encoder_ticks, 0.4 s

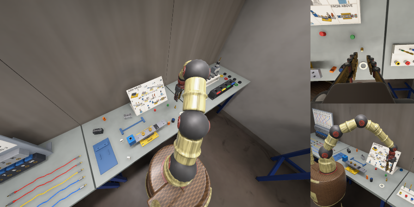R joints 43 30 27 78 1 46 -44, 507 -442 1015, 0 1 -100, 0 -100 -1, 30. Torso joints 337. Base. Camera 41 143 1823, 52 -34 -78, -55 -84 0
2538,2385,2352,2930,2054,2576,1552,30,337,0,0,2048

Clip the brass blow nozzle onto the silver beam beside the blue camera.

2537,2446,2385,2913,2051,2492,1554,30,337,0,0,2048
